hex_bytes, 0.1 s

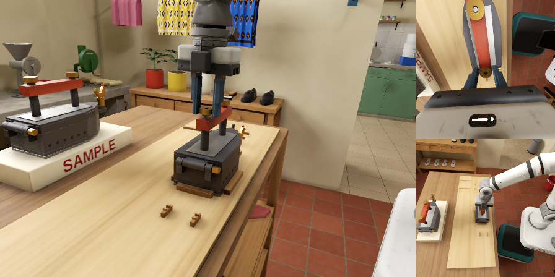R 3 137 547, 0 100 0, 90 1 -44, 33. Camera 1139, 2 34 94, 100 -5 0

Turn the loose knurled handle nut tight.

8048037F97FC7FA55FB30
